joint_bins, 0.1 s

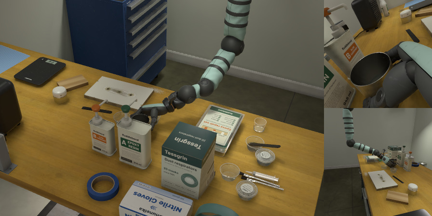R joints 8 -6 83 36 -15 78, 454 -215 54, 84 -7 -53, -9 -100 0, 71, tips 15 7 125, 25 97 127, 5 88 125, -15 90 122, -37 89 109. Torso joints 491. Base. Camera 1506 383 1093, -71 -34 -61, -44 90 1

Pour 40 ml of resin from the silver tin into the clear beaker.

128 127 133 128 123 126 145 128 128 128 128 129 128 128 127 128 128 127 128 128 128 128 128 128 128 128
